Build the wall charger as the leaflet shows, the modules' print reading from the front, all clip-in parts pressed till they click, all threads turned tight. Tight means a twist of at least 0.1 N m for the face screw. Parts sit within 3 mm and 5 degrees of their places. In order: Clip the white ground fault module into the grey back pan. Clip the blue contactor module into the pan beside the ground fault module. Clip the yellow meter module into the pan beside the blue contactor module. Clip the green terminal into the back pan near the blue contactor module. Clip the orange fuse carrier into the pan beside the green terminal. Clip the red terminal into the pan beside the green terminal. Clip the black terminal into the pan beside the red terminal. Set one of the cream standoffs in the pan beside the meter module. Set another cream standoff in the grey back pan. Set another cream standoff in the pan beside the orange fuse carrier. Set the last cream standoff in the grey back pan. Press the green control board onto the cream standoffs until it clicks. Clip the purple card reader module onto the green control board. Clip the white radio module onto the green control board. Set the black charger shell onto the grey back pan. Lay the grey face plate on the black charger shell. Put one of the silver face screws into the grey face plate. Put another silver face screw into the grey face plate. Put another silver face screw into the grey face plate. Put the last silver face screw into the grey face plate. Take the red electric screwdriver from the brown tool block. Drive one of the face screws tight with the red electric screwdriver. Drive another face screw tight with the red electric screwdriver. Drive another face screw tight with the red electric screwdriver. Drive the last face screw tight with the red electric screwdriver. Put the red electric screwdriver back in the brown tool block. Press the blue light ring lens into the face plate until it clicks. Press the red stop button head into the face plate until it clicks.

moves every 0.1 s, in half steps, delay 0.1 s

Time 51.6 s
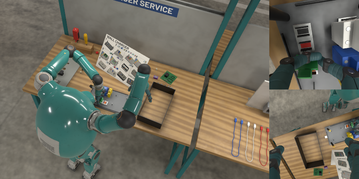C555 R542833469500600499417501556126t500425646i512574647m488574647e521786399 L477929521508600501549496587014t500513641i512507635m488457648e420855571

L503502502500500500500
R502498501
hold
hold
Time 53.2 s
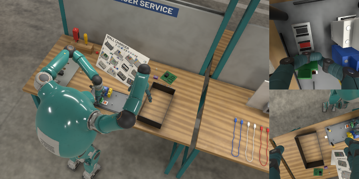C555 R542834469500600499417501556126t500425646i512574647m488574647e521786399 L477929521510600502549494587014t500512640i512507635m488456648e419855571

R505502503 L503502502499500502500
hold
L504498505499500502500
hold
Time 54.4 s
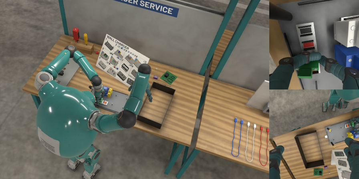C555 R543834469500600499417501556126t500425646i512574647m488574647e521786399 L476928519510599502549493587020t500517641i512505635m488455649e420855571

L496434492t500517504i500468510m500491498
L485456473i500474507m500498498
L476486457t500505502i500484504m500503499e518486491
L478500461i500491501m500505499
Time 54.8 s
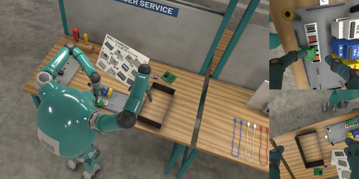C555 R543834469500600499417501556126t500425646i512574647m488574647e521786399 L474916516510599502549493587057t500533645i512475645m488443647e421848571

L487502474t500502501m500506500
L494502488t500501500i500497500m500506500
Lm500507500
L500502500m500507500
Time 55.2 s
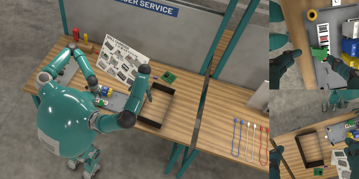C555 R543834469500600499417501556126t500425646i512574647m488574647e521786399 L471916510510599502549493587061t500536646i512466646m488450647e424848569

Lm500507500
Lm500507500
Lm500508500
L502492504t500503500i500497500m500505500
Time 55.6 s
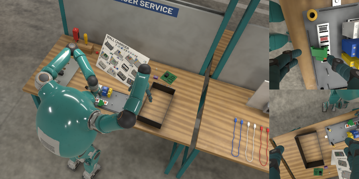C555 R543834469500600499417501556126t500425646i512574647m488574647e521786399 L471916510510599502549493587057t500536645i512465646m488458647e424848569

L504474512
L507462522497514501500i500497500
L508460527491538499500
L509462528487554498500
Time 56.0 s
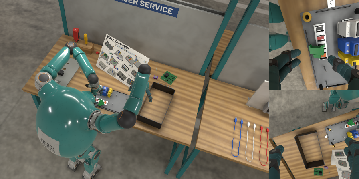C555 R543834469500600499417501556126t500425646i512574647m488574647e521786399 L472911512510600501553494585059t500538645i512463646m488462647e421845570

L509468528487560498500
L510474531487562501500
L510482531489562502500
L508488530488560504500
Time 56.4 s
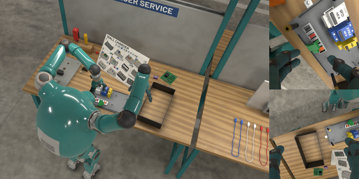C555 R543834469500600499417501556126t500425646i512574647m488574647e521786399 L474904519507599487584501555059t500539645i512462646m488462647e412844574

L506492531487560505500
L504494532488562506500
L506498531490562508500
L505498528492562509500
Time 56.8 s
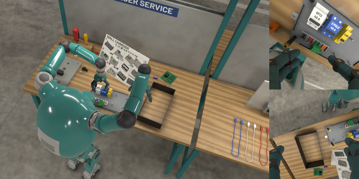C555 R543834469500600499417501556126t500425646i512574647m488574647e521786399 L475901525495597476599508512059t500539645i512462646m488462647e412847574

L505500528493562510500
L505500528493562510500
L502502528495562511500e540494481
L502502528496562512500e541468480
